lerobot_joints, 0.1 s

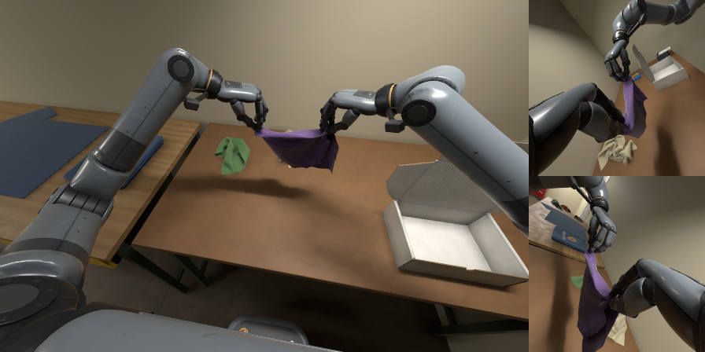R joints 43 61 -26 119 81 -55 1, 585 -90 323, 20 29 -94, 54 77 35, 0, tips 16 39 123, 24 53 125, 6 54 124, -13 48 121. L joints 41 47 -14 110 91 -74 -21, 580 100 319, 11 -32 -94, -33 88 -33, 0, tips 16 -37 124, 24 -50 125, 6 -51 125, -13 -48 121. Torso joints 713. Base. Head 9 49. Camera 128 12 625, 65 10 -75, 15 -99 0
{"right_j1.pos": 42.7, "right_j2.pos": 61.1, "right_j3.pos": -26.4, "right_j4.pos": 119.1, "right_j5.pos": 81.3, "right_j6.pos": -55.1, "right_j7.pos": 0.7, "right_grip.pos": 0, "right_thumb_x.pos": 16.3, "right_thumb_y.pos": 38.6, "right_thumb_z.pos": 123.4, "right_index_x.pos": 24.0, "right_index_y.pos": 53.3, "right_index_z.pos": 125.2, "right_middle_x.pos": 5.6, "right_middle_y.pos": 53.6, "right_middle_z.pos": 124.1, "right_ring_x.pos": -12.6, "right_ring_y.pos": 47.6, "right_ring_z.pos": 121.3, "left_j1.pos": 40.5, "left_j2.pos": 47.3, "left_j3.pos": -14.1, "left_j4.pos": 109.7, "left_j5.pos": 90.6, "left_j6.pos": -73.6, "left_j7.pos": -21.0, "left_grip.pos": 0, "left_thumb_x.pos": 15.6, "left_thumb_y.pos": -36.7, "left_thumb_z.pos": 123.8, "left_index_x.pos": 23.7, "left_index_y.pos": -50.3, "left_index_z.pos": 124.9, "left_middle_x.pos": 5.6, "left_middle_y.pos": -51.4, "left_middle_z.pos": 124.6, "left_ring_x.pos": -12.6, "left_ring_y.pos": -47.8, "left_ring_z.pos": 121.3, "t1.pos": 712.6, "forward.pos": 0.0, "left.pos": 0.0, "turn_left.pos": 0.0, "pan.pos": 8.6, "tilt.pos": 48.8}

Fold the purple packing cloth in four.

{"right_j1.pos": 43.3, "right_j2.pos": 60.5, "right_j3.pos": -26.7, "right_j4.pos": 118.0, "right_j5.pos": 82.7, "right_j6.pos": -55.7, "right_j7.pos": -1.7, "right_grip.pos": 0, "right_thumb_x.pos": 19.0, "right_thumb_y.pos": 54.5, "right_thumb_z.pos": 117.8, "right_index_x.pos": 22.9, "right_index_y.pos": 42.2, "right_index_z.pos": 120.8, "right_middle_x.pos": 5.6, "right_middle_y.pos": 49.2, "right_middle_z.pos": 122.0, "right_ring_x.pos": -12.2, "right_ring_y.pos": 48.3, "right_ring_z.pos": 121.2, "left_j1.pos": 40.1, "left_j2.pos": 47.3, "left_j3.pos": -13.7, "left_j4.pos": 109.9, "left_j5.pos": 91.8, "left_j6.pos": -74.2, "left_j7.pos": -22.4, "left_grip.pos": 0, "left_thumb_x.pos": 19.1, "left_thumb_y.pos": -56.7, "left_thumb_z.pos": 116.4, "left_index_x.pos": 22.7, "left_index_y.pos": -38.0, "left_index_z.pos": 119.8, "left_middle_x.pos": 5.6, "left_middle_y.pos": -47.2, "left_middle_z.pos": 122.8, "left_ring_x.pos": -12.2, "left_ring_y.pos": -47.8, "left_ring_z.pos": 121.2, "t1.pos": 712.6, "forward.pos": 0.0, "left.pos": 0.0, "turn_left.pos": 0.0, "pan.pos": 8.7, "tilt.pos": 48.8}
